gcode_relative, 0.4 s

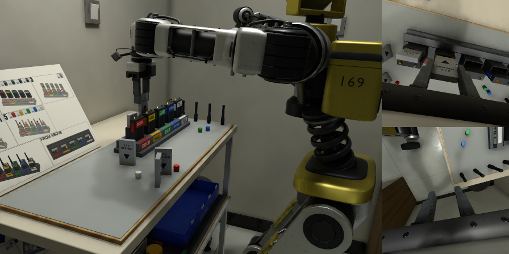R 351 -334 1039, 0 0 -100, 100 10 0, 36. L 548 9 966, 0 0 -100, 16 -99 0, 44. Base. Camera -106 835 1180, 47 -84 -28, -87 -50 4

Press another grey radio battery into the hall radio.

T2 G91 G1 X-2.1 Y-0.4 Z-2.6 A0.0 B0.0 C0.0 S34.2
